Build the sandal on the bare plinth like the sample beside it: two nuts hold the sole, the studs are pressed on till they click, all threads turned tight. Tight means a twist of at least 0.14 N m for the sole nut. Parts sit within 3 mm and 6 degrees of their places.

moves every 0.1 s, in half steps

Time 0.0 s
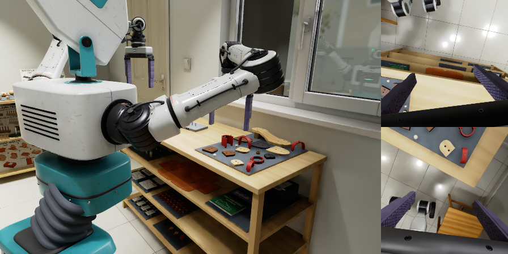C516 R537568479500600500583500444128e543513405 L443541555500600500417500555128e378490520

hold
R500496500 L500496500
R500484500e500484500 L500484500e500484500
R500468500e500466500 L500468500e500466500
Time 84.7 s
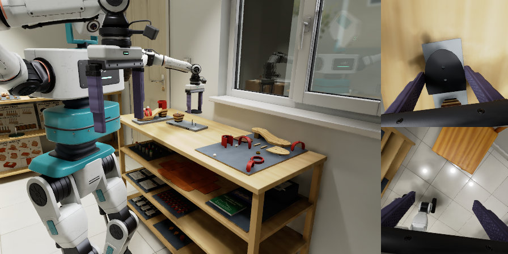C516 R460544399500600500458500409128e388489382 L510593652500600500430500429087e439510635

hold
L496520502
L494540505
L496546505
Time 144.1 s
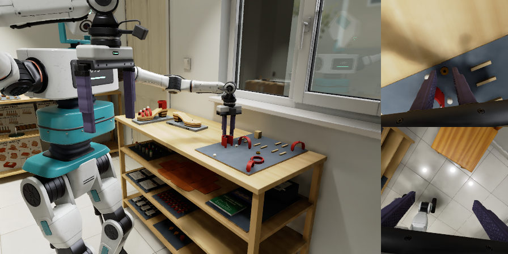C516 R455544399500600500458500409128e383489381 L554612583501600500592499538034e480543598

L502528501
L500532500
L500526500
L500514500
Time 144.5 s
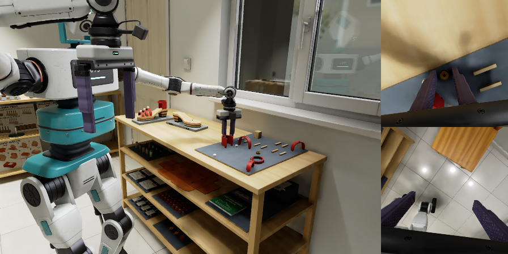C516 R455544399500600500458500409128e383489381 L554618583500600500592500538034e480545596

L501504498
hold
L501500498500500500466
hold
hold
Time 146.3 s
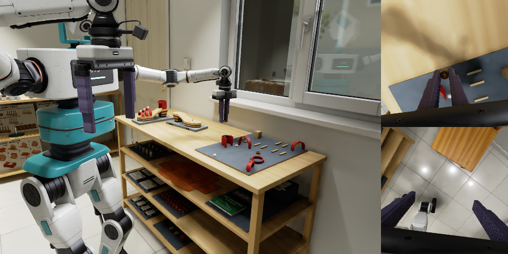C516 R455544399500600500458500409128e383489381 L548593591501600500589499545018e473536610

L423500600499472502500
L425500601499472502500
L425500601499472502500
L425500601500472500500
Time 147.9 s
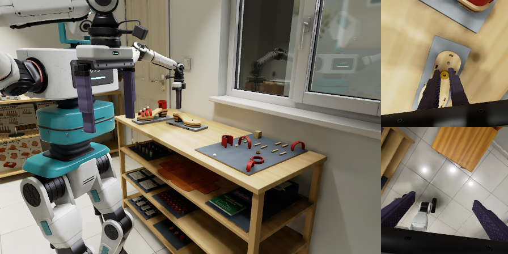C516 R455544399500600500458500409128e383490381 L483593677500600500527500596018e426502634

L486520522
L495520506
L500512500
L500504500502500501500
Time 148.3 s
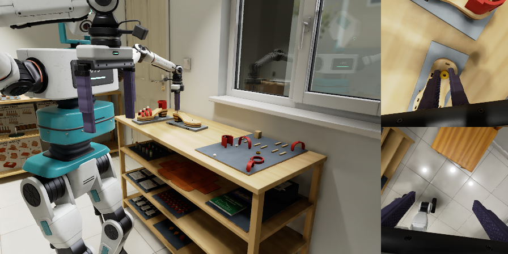C516 R455544399500600500458500409128e383490381 L481596680500600500525500597018e427504634

hold
hold
L500504500
L500508500
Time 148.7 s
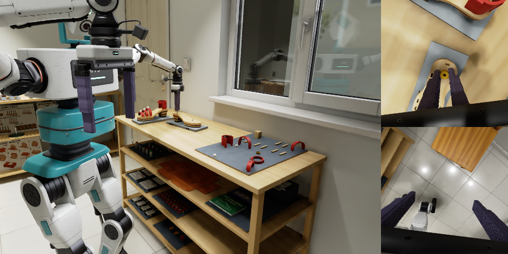C516 R455544399500600500458500409128e383490381 L481597680500600500525500597018e427504634

L500510500
L500510500
L501510498
L500510500500508500500
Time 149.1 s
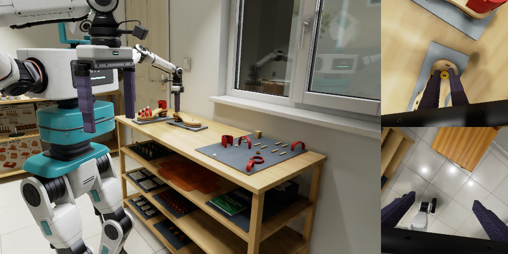C516 R455544399500600500458500409128e383489381 L481599680500600500525500597018e428505634

L500506500500546500500e490512503
L500504500500588500500
L500504500500610500500
L500504500500614500500
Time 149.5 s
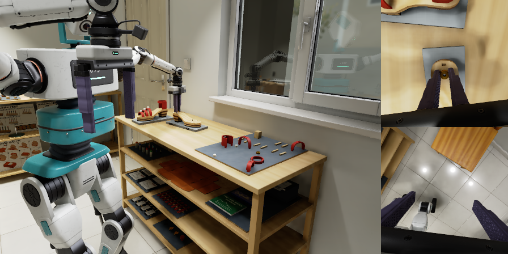C516 R454544399500600500458500409128e383490381 L481599680500600500572500570018e426507635

L500504500500614500500
L500504500500614500500e492514504
L499504502500614500500
L500504500500614500500
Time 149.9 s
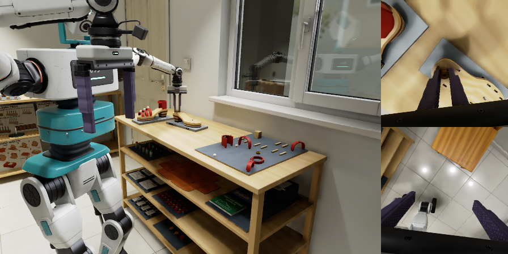C516 R454544399500600500458500409128e383490381 L481599680500600500600500503018e425509635

L499504502502614501500
L500504500500614500500e493512502
L500504500500614500500
L500504500502612501500
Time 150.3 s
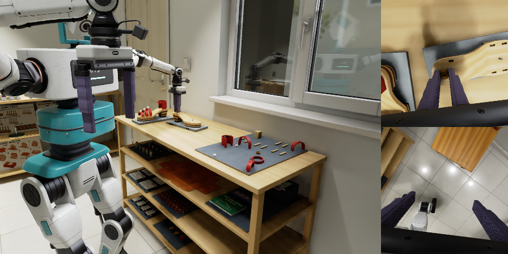C516 R455544399500600500458500409128e383490381 L481600680501600500560500420018e424511636

L500504500502612501500e495514504
L500504500500614500500
L500504500500614500500
L500504500502614501500
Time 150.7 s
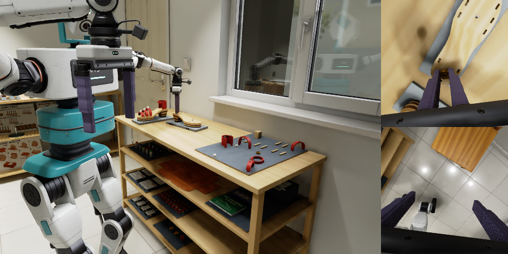C516 R454544399500600500458500409128e383489381 L481600680501600500480500402018e423513636

L500504500500614500500
L500504500500614500500e496514502
L500504500502614501500
L500504500502614501500
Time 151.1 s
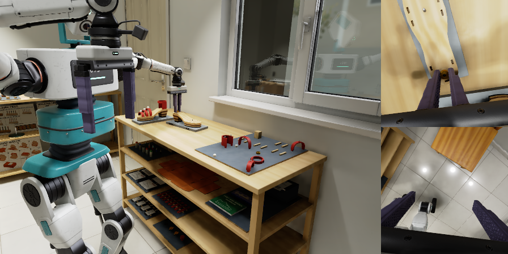C516 R454544399500600500458500409128e383490381 L481600680500600500413500450018e422515636

L500504500500614500500
L500504500500614500500e496514502
L500504500502614501500
L500504500500606500500
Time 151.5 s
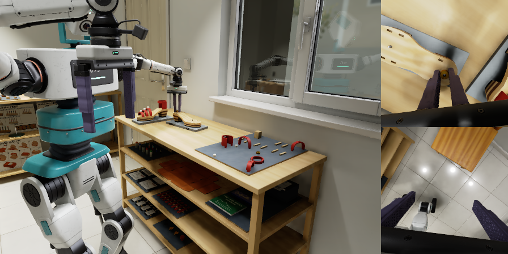C516 R454544399500600500458500409128e383489381 L481600680500600500405500532018e422517637

L500504500500566500500
L500504500502524501500
hold
hold
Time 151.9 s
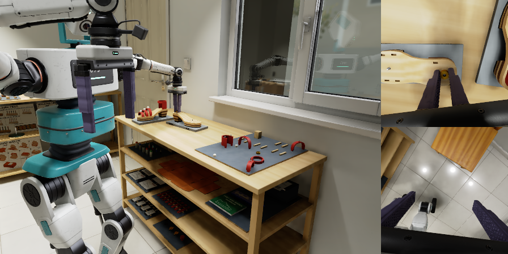C516 R454544399500600500458500409128e383489381 L481600680500600500419500558018e421517637

L500504500499500502510
L500504500499500502508
hold
hold
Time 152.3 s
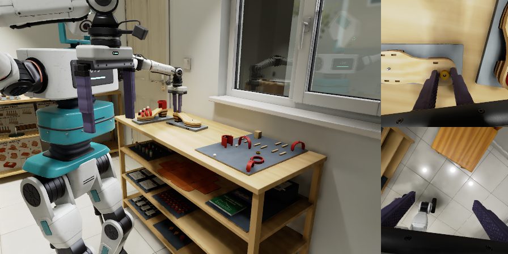C516 R455544399500600500458500409128e383490381 L481600680500600500419500558026e422517636

L499498502500476500500
L497494500500432500500
L500494500500400500500e498494499
L500498500500392500500
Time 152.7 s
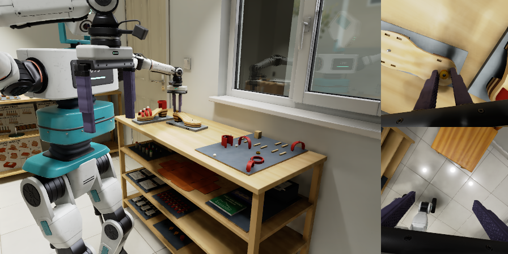C516 R455544399500600500458500409128e383490381 L481599680500600500404500528026e422516636

L500500500500390500500
L500500500501390498500e499496502
L501500498501390498500
L500500500500390500500
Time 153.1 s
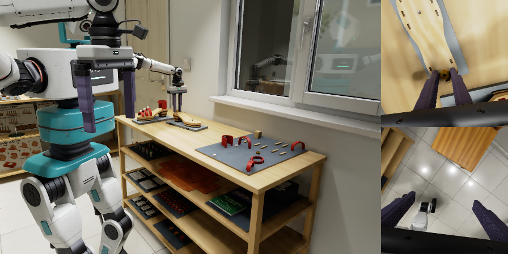C516 R455544399500600500458500409128e383489381 L481599680500600500414500448026e422515636

L500500500500390500500
L500500500500390500500e501496498
L500500500498390499500
L500500500500390500500
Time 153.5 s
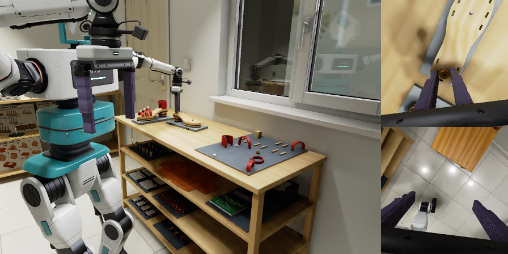C516 R455544399500600500458500409128e383490381 L481599680500600500491500400026e423513636

L500500500500392500500
L500500500500392500500e501494498
L500500500501390498500
L500500500500390500500
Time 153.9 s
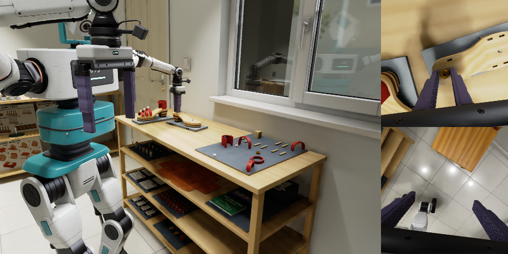C516 R455544399500600500458500409128e383490381 L481599680500600500567500426026e424511636

L500500500500390500500
L502500501500390500500e504494498
L500500500500390500500
L500500500500390500500
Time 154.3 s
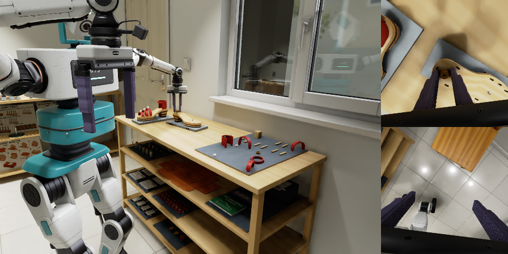C516 R455544399500600500458500409128e383490381 L481599680500600500600500499026e425509635

L500500500500390500500e504492498
L500500500500392500500
L500500500500392500500
L500500500500390500500
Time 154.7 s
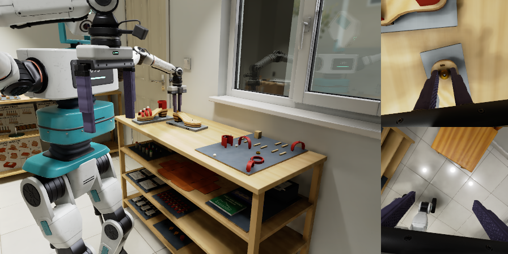C516 R455544399500600500458500409128e383489381 L481599680500600500568500573026e426507635

L501500498500390500500e507494498
L500500500500390500500
L500500500500416500474
L500500500500460500500
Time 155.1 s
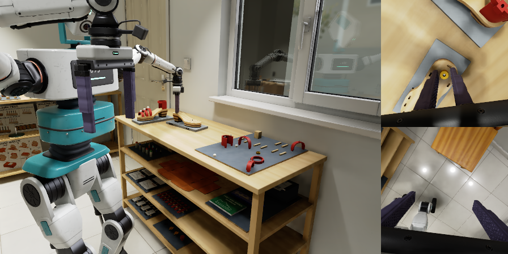C516 R455544399500600500458500409128e383490381 L481599680500600500505500600026e428505634

hold
hold
L500500500500500500500
hold
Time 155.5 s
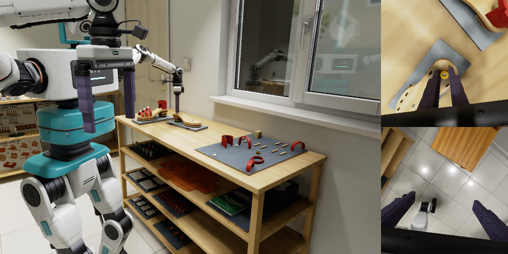C516 R455544399500600500458500409128e383490381 L481599680500600500495500600019e428505634

L500500500500524500500
L500500500500568500500
L500500500500600500500
L500500500500608500500e488516506
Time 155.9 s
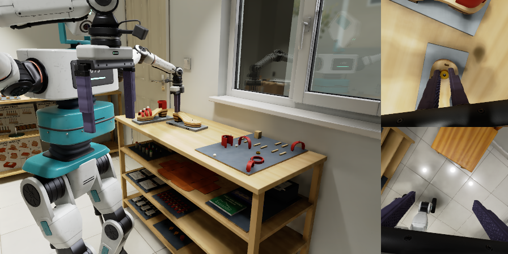C516 R455544399500600500458500409128e383490381 L481599680500600500538500592019e427505634

L500500500500610500500
L500500500500610500500
L500500500500610500500
L500500500500610500500
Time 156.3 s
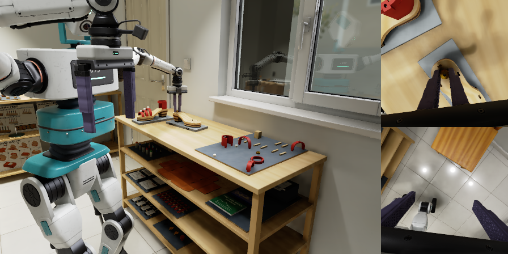C516 R455544399500600500458500409128e383490381 L481599680500600500597500525019e426508635

L500500500500610500500e492514504
L500500500500610500500
L500500500500608500500
L500500500500608500500
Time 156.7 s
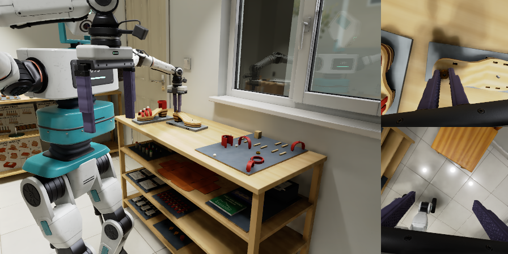C516 R455544399500600500458500409128e383489381 L481599680500600500584500446019e424510636

L500500500500610500500e493514502
L500500500502610501500
L500500500500610500500
L500500500500610500500
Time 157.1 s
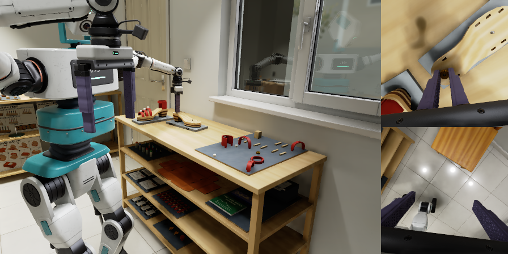C516 R455544399500600500458500409128e383489381 L481599680500600500527500404019e423512636

L500500500500610500500
L500500500500610500500e492514501
L500500500500610500500
L500500500500610500500
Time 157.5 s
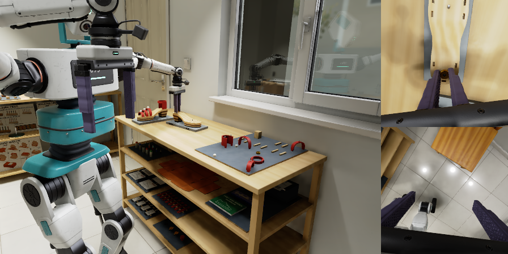C516 R455544399500600500458500409128e383490381 L481599680500600500438500421018e423515636

L500500500500610500500
L500500500500610500500
L500500500500610500500
L500500500500610500500e494512501
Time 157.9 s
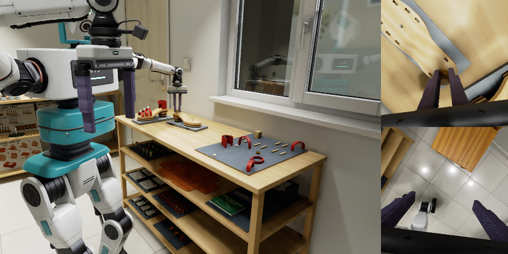C516 R455544399500600500458500409128e383490381 L481600680500600500400500492018e422515636

L500500500500610500500
L500500500500610500500
L500500500500584500500
L500500500500540500500
